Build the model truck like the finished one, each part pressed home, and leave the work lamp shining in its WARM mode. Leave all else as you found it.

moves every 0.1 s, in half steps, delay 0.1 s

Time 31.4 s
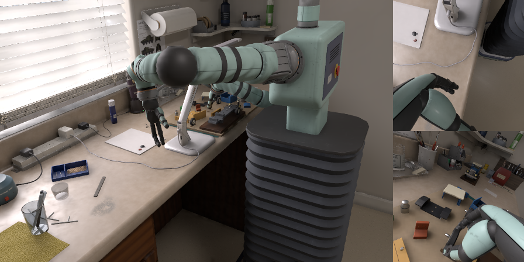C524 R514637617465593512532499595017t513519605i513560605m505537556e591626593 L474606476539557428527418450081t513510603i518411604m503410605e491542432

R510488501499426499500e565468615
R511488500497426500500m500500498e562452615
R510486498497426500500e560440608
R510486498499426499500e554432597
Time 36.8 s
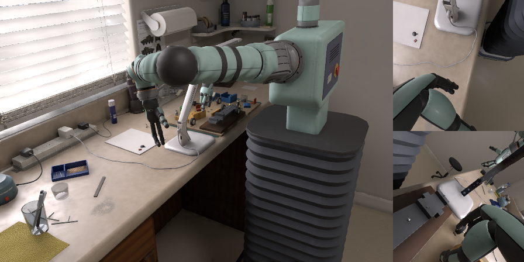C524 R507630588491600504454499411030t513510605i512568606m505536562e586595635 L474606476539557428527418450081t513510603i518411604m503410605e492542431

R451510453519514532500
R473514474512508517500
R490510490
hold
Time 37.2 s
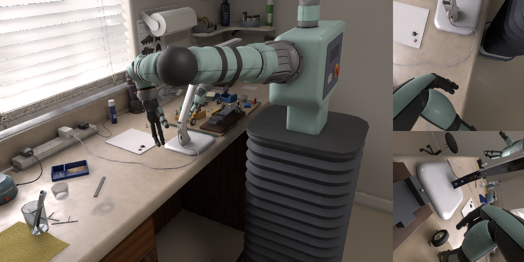C524 R494633578469593520446500416030t513510605i512568606m505536562e581603626 L474606476539557428527418450081t513510603i518411604m503410605e492542431

hold
hold
hold
hold
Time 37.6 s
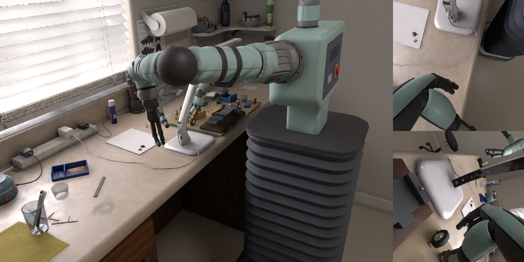C524 R494633578468593520446500416030t513510605i512568606m505536562e581604625 L474606476539557428527418450081t513510603i518411604m503410605e492542431

R503508500
R503520500501500501500
R503524500
R503522500
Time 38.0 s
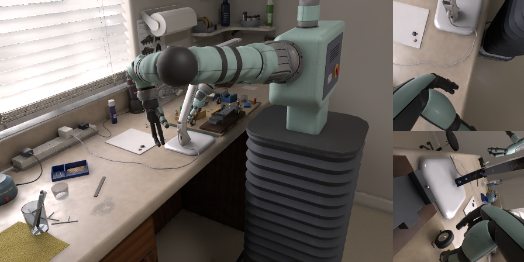C524 R494637578468593520446500416030t513510605i512568606m505536562e582605625 L474606476539557428527418450081t513510603i518411604m503410605e492542431

R503516500
R503510500
hold
hold
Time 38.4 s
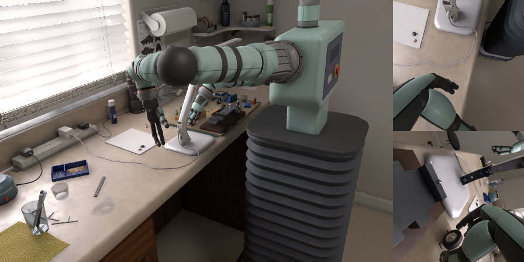C524 R494641578468592521446500416030t513510605i512568606m505536562e583607624 L474606476539557428527418450081t513510603i518411604m503410605e492542431

Rt500503500i500497500
Rt500505500i500492500
Rt500506500
Ri500494500
Rt500505500i500496500
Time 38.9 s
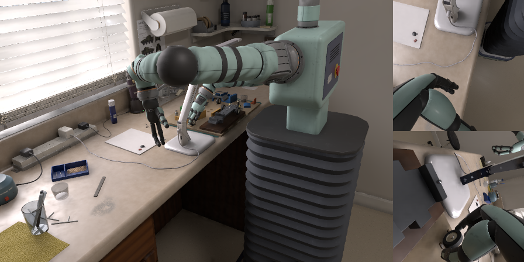C524 R494640578468592521446500416022t513515605i512562606m505536562e583607623 L474606476539557428527418450081t513510603i518411604m503410605e492542431

Rt500501500
Rt500505499i501494499m500500499
Rt500509498i501490498m500500498
R504494501t501512497i502488497m500500497
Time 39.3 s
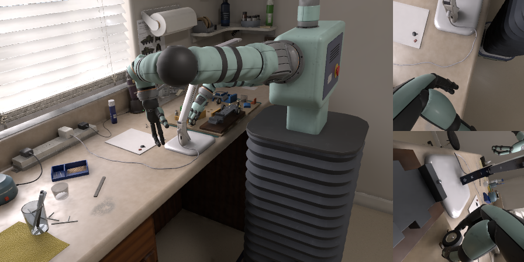C524 R494640578468592521446500416019t513517605i513559606m505536562e583607623 L474606476539557428527418450081t513510603i518411604m503410605e492542431

R504482501t501511498m500500497
R508468500499502501500t501512498i501487497m500500497
R530456492494504503500i501488497m500500497
R552446486493504504500
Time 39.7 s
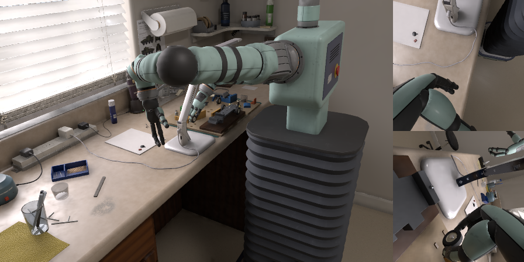C524 R495636578467592520445499416018t513517605i513558605m505536558e583606625 L474606476539557428527418450081t513510603i518411604m503410605e492542431

R569440480493502504500m500500497
R581442473493498504500e539502518
R587456467497494500500e537504513
R590474467501492499500m500501498
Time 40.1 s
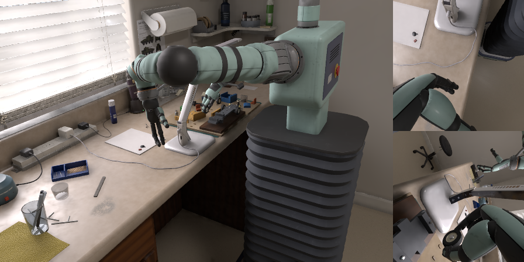C524 R511624572464592516445493417018t513518605i513558605m506536555e591606629 L475606476539557428527418450081t513510603i518411604m503410605e492542431

R583498471504494496500
R572520480507496493500
R554544490507498496500
R537558496506500497500
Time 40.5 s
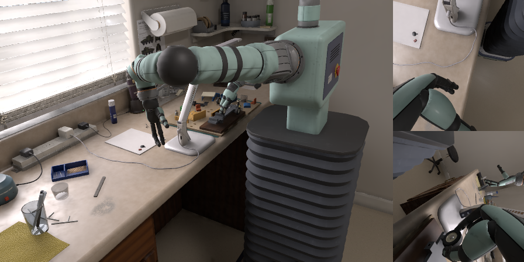C524 R527625567466592518448498414018t513518605i513558605m506537553e598607631 L474606476539557428527418450081t513510603i518411604m503410605e492542432

R520552500
R506538500501502499500
R500518500
hold
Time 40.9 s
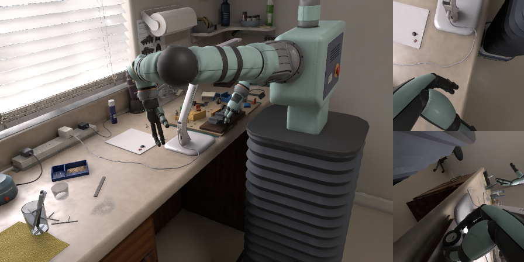C524 R530636567468592520447500415018t513518605i513558605m506537553e606611628 L475606476539557428527418450081t513510603i518411604m503410605e491542432

R503498500
hold
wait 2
R500500503
R496500504
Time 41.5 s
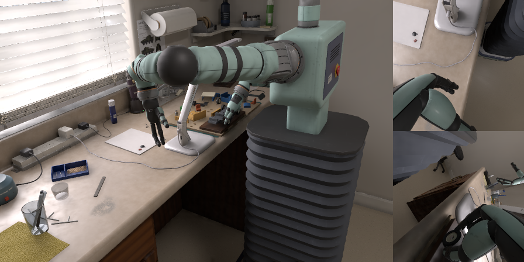C524 R530637567468592521447501415018t513518605i513558605m506537553e606612628 L474606476539557428527418450081t513510603i518411604m503410605e491542432

R494500506
R496498504
R496498504
R496498504
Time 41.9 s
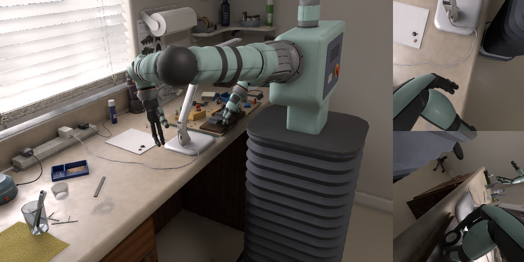C524 R529637568468592521447501415018t513518605i513558605m506537553e606611628 L474606476539557428527418450081t513510603i518411604m503410605e491542432

R496498504
R496496504
hold
hold
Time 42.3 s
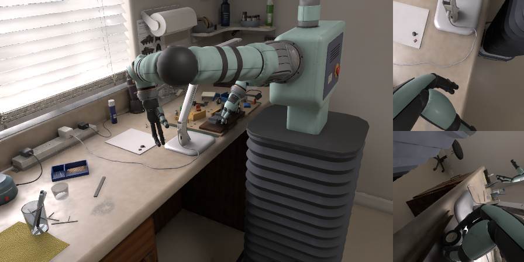C524 R527637569468592521447501415018t513518605i513558605m506537553e605611628 L474606476539557428527418450081t513510603i518411604m503410605e491542432

R501498501
hold
R504496499
R513494496
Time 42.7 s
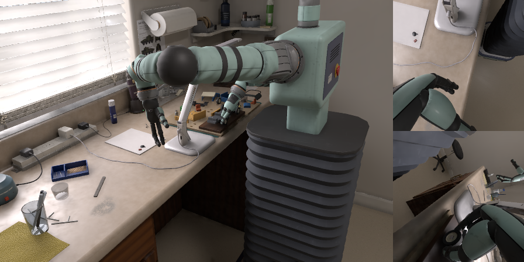C524 R527637569468592521447501415018t513518605i513558605m506537553e605611628 L474606476539557428527418450081t513510603i518411604m503410605e491542432

R518490493
R514492494500502500500
hold
hold
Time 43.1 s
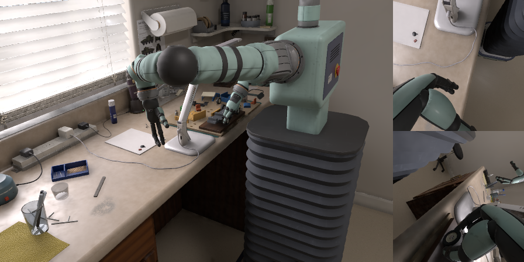C524 R530636568468592521447501415018t513518605i513558605m506537553e606611628 L475606476539557428527418450081t513510603i518411604m503410605e491542432

hold
R500502500504500499500
R497504500507500498500e489506492
R494502503504500499500e491504495
R496500504
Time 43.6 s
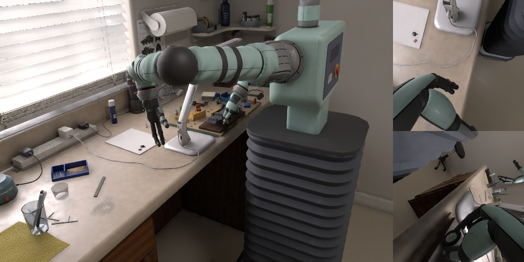C524 R529637568469592524447504415018t513518605i513558605m506537553e604612627 L474606476539557428527418450081t513510603i518411604m503410605e491542432

R496498504
R496496504
R496496504
R496498504
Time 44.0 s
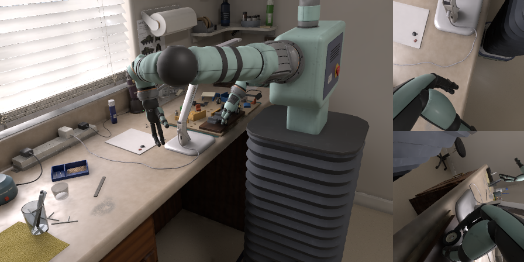C524 R527637569469592524447504415018t513518605i513558605m506537553e603612627 L474606476539557428527418450081t513510603i518411604m503410605e491542432

R499498504
hold
hold
hold
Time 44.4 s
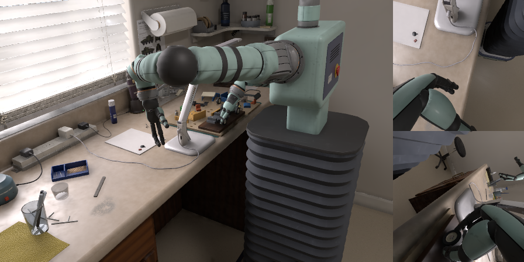C524 R527637569469592524447504416018t513518605i513558605m506537553e603611627 L474606476539557428527418450081t513510603i518411604m503410605e491542432

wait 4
R513494496
R520490491500502500500
R515492493
hold
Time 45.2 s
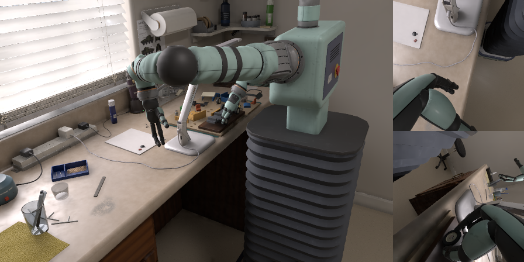C524 R529636568469592524446504416018t513518605i513558605m506537553e604612627 L474606476539557428527418450081t513510603i518411604m503410605e492542432

hold
hold
R499500501501500499500
R497502503503500497500
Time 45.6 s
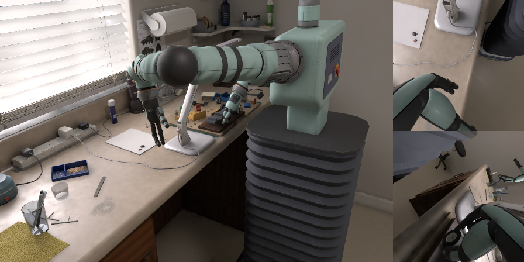C524 R529636568470592524446505416018t513518605i513558605m506537553e603612627 L474606476539557428527418450081t513510603i518411604m503410605e491542432

R499502501
R499500501
R497498503
R496498504
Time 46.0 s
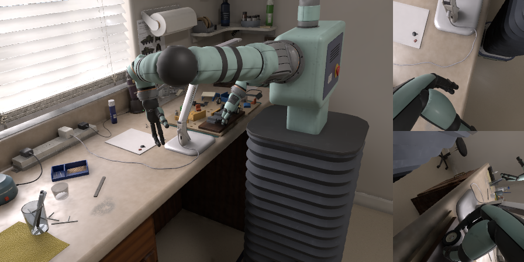C524 R528637568471592525446506416018t513518605i513558605m506537553e602611627 L474606476539557428527418450081t513510603i518411604m503410605e491542432

R497498506
R497498506
R496498504
R496498504501500501500
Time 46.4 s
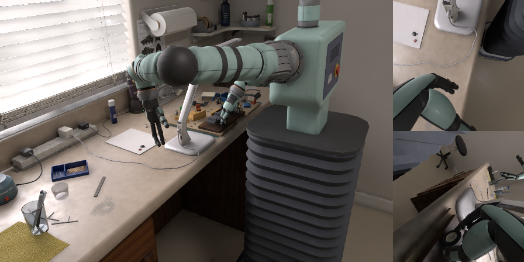C524 R527637569471592525446506416018t513518605i513558605m506537553e602611627 L474606476539557428527418450081t513510603i518411604m503410605e491542432

R497496503
hold
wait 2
Rt501506499i501494499
Rt501500500i500499500
